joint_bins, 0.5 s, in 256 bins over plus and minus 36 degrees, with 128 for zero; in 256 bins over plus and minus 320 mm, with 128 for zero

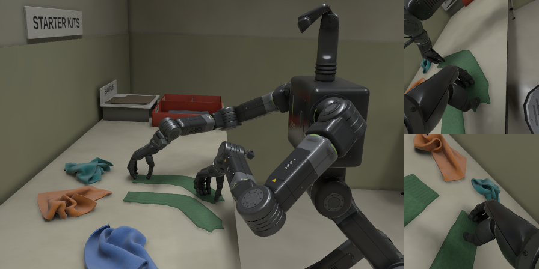R joints 60 30 -64 78 35 -63 46, 626 -167 17, 2 0 -100, 100 2 2, 36, tips 15 21 125, 21 72 126, 4 72 126, -13 73 122, -27 75 109. L joints 52 30 -76 120 37 -65 30, 352 -25 16, 2 -2 -100, -56 83 -3, 36, tips 15 -22 124, 21 -72 125, 4 -73 125, -13 -73 121, -28 -75 109. Torso joints 281. Base. Camera 408 1170 602, -1 -96 -29, -100 0 4

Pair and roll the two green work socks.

127 129 128 130 128 128 129 66 128 130 128 128 126 128 128 125 128 128 126 128 128 126 128 129 126 128 125 129 129 127 70 128 126 128 128 129 128 128 130 128 128 130 128 128 131 128 128 128 128 128
